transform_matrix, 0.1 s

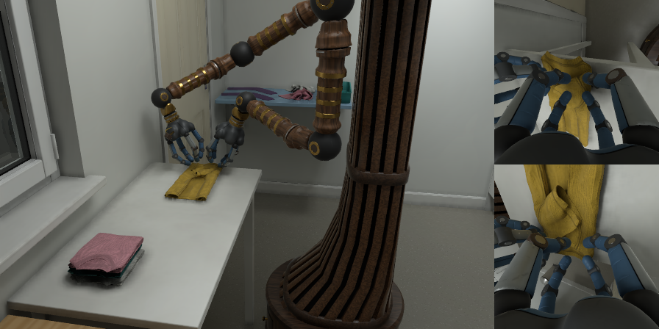R 622 -41 849, -44 1 -90, 63 -71 -31, 39, tips 0 -29 179, 30 1 179, 1 30 180, -29 0 179. L 517 -41 850, 44 -1 -90, -64 -70 -31, 39, tips 0 30 179, 29 0 179, 0 -29 179, -29 0 179. Base. Camera 82 1592 1521, 17 -91 -38, -98 -18 -1
right matrix: 0.642 0.631 -0.436 0.622 0.703 -0.711 0.007 -0.041 -0.306 -0.311 -0.900 0.849; gripper: 0.039; thumb: 0.000 -0.029 0.179; index: 0.030 0.001 0.179; middle: 0.001 0.030 0.180; ring: -0.029 0.000 0.179
left matrix: 0.625 -0.644 0.440 0.517 -0.715 -0.699 -0.007 -0.041 0.312 -0.311 -0.898 0.850; gripper: 0.039; thumb: 0.000 0.030 0.179; index: 0.029 0.000 0.179; middle: 0.000 -0.029 0.179; ring: -0.029 0.000 0.179
base: 0.000 0.000 0.000

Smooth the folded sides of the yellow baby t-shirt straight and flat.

right matrix: 0.641 0.630 -0.439 0.622 0.703 -0.711 0.006 -0.031 -0.308 -0.313 -0.899 0.854; gripper: 0.038; index: 0.029 0.000 0.179; middle: 0.001 0.029 0.179; ring: -0.030 0.000 0.180
left matrix: 0.627 -0.644 0.439 0.517 -0.715 -0.699 -0.005 -0.030 0.311 -0.311 -0.898 0.854; gripper: 0.038; thumb: 0.000 0.029 0.179; index: 0.028 0.000 0.179; middle: 0.000 -0.028 0.179
